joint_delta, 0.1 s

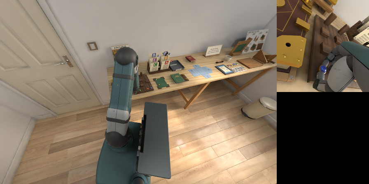R joints 92 40 124 -21 0, 56 -492 12, 0 0 -100, -4 -100 0, 6, tips 18 31 106, 18 61 108, 7 43 71. Torso joints 679. Base. Head -82 52. Camera -49 98 774, 9 -61 -79, -99 -14 0

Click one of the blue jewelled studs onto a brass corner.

R500500500500500494t501509496i502490495m500500498 E501500
